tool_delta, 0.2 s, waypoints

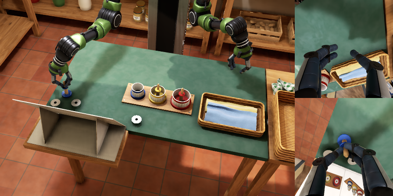R -406 1105 1020, 0 100 0, 93 0 38, 0, tips 0 -8 146, 12 9 146, -12 9 146. L 475 1059 1098, 0 100 0, 73 0 -69, 31, tips 0 25 145, 12 -23 146, -12 -23 147. Base. Camera 1187, 1 76 65, 100 -1 0

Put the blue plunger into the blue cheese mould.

R500501488500500500501t500505498i500497499m500497499 L500500500500500500501t500500500i500500500m500500500 B500500500
